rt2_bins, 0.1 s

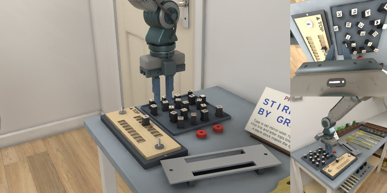R 598 49 79, -1 1 -100, 100 7 -1, 24. Base. Camera 283 -721 440, 30 87 -39, 94 -34 -5

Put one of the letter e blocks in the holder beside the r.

0 144 135 127 128 128 125 198 128 128 128
